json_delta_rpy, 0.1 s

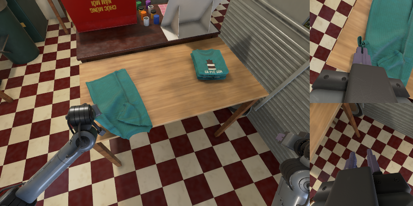R 475 -461 952, 51 -26 -82, -45 -89 0, 30. L 508 348 890, 43 31 -85, 65 -76 5, 3. Base. Head 8 58. Camera 228 10 1506, 53 7 -85, 14 -99 0

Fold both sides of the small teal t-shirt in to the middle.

{"left": {"position": {"x": 2.2, "y": 6.0, "z": -8.3}, "rotation": {"roll": -1.4, "pitch": 1.5, "yaw": 3.4}, "grip": 0.00}}
